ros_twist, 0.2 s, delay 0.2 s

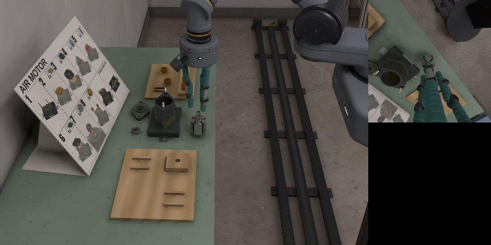R 490 -135 103, 0 1 -100, -100 -7 0, 30. Base. Camera 452 998 874, 6 -80 -60, -100 -6 -2

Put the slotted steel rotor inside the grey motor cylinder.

twist: {linear: {x: -0.001, y: 0.000, z: -0.064}, angular: {x: 0.00, y: 0.00, z: 0.00}}
gripper: {position: 0.030}
cmd_vel: {linear: {x: 0.000, y: 0.000}, angular: {z: 0.00}}
